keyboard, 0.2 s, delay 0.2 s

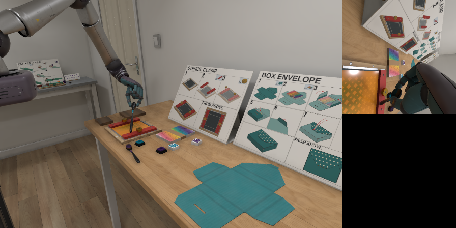R -196 291 1050, -7 82 -57, 99 0 -13, 8, tips 15 30 124, 15 63 126, 6 43 72, -9 40 65, -22 39 58. Base. Camera 419, -2 32 95, 100 8 0

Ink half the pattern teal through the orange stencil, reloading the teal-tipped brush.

> r6 s1 i1 x8 middle 0 0 -1 ring 1 0 -1 little -1 1 -1
